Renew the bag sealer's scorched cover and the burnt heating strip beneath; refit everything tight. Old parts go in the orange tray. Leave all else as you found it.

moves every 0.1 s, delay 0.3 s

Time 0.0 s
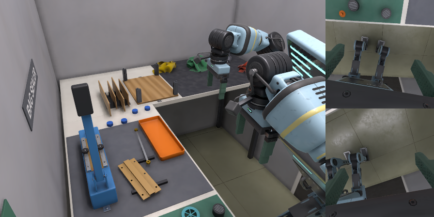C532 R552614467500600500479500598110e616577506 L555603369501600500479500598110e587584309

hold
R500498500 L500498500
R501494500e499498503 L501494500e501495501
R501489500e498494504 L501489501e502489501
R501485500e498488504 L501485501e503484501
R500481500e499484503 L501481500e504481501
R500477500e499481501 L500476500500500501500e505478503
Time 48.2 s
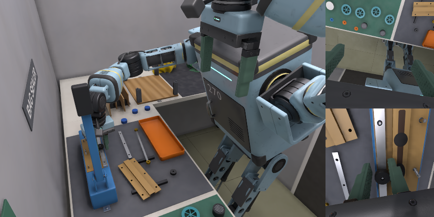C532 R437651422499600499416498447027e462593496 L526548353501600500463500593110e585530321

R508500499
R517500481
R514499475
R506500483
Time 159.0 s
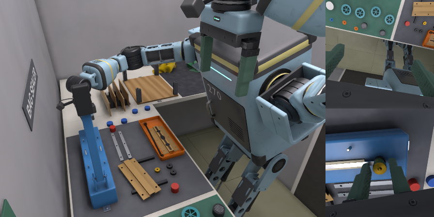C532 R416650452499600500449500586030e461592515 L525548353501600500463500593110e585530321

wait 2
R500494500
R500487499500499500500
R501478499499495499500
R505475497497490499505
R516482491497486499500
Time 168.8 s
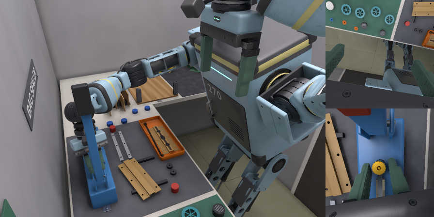C532 R439649394518594471417499445024e467596478 L525548353501600500463500593110e585530321

R511502493500492500500
R500501505500491500500
R488501518500491500500
R484501515501491500500
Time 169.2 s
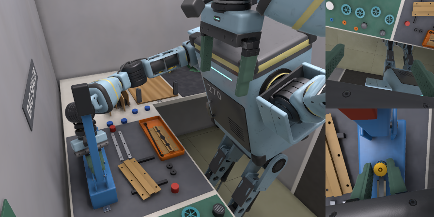C532 R440650394518594471417499444023e467596477 L525548353501600500463500593110e585530321

R491500501500491499500
R507499485500491499500
R519500479501492500500
R519500486500494501500
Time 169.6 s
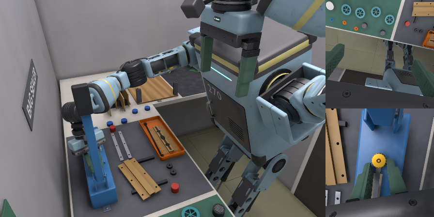C532 R437650397522594474427498432023e467595476 L525548353501600500463500593110e585530321

R509500501
R492501515
R480501520
R481501513
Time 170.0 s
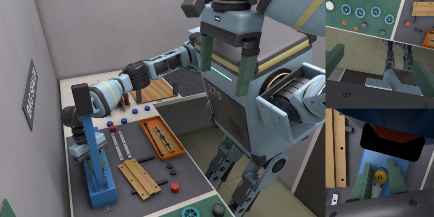C532 R443650391525594478436499424023e470595469 L526548353501600500463500593110e585530321

R491500500
R508499486500499500500
R520500481
R518500487e498500503
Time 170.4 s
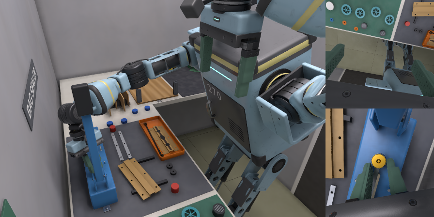C532 R437650397525594477436498424023e469595471 L525548353501600500463500593110e585530321

R509500500
R492500515
R480500520
R481501513
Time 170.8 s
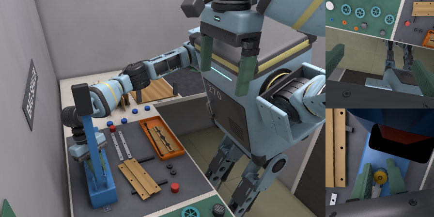C532 R443650391525594477437499423023e470595469 L525548353501600500463500593110e585530321

R492500500
R508499486
R520500480
R518500487
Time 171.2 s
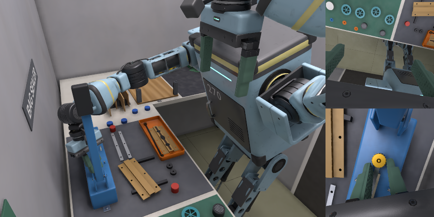C532 R438650396525594477436498423023e469594471 L525548353501600500463500593110e585530321

R509500500
R492501514
R481500520
R485500517
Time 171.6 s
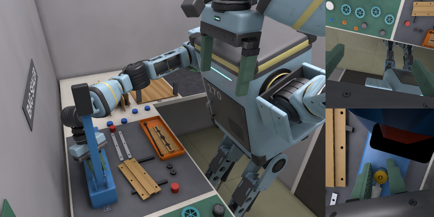C532 R442650392525594478436499423024e470595469 L525548353501600500463500593110e585530321

hold
hold
hold
R498500498
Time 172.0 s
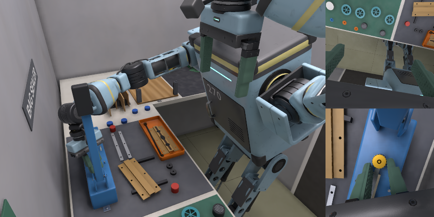C532 R437650397525594477436498423024e468595473 L525548353501600500463500593110e585530321

R498501493
R509500485
R519500481
R518500487e499499502
